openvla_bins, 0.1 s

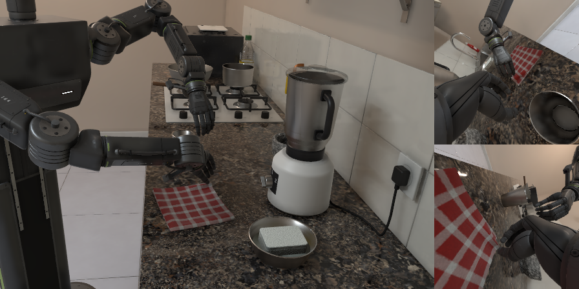R -33 96 1103, 41 70 58, -24 -53 81, 8, tips 12 29 104, 18 49 105, 3 50 106, -10 50 102, -23 52 92. L -57 -45 1208, 8 90 42, -23 -39 89, 30, tips 13 -18 104, 18 -60 105, 4 -61 105, -10 -61 102, -24 -63 92. Camera 569, 5 -92 -40

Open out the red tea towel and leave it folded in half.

128 128 128 128 128 128 27 128 128 128 128 128 128 128 128 128 128 128 128 128 128 128 128 128 128 128 128 128 96 128 128 128 128 128 128 128 128 128 128 128 128 128 128 128
